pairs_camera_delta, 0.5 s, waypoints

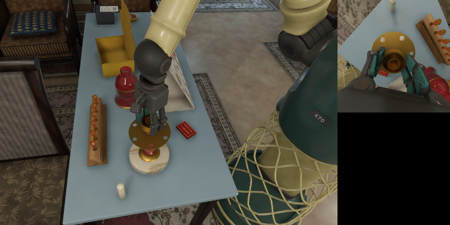R -58 27 675, -9 66 75, -70 -58 42, 53. Base. Camera 747, 7 -65 -76

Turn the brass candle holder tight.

position x=+1 y=+0 z=+0 rotation rx=-3.1 ry=+26.4 rz=+30.3 grip=-10 | base forward=+0 left=+0 turn_left=+0.0
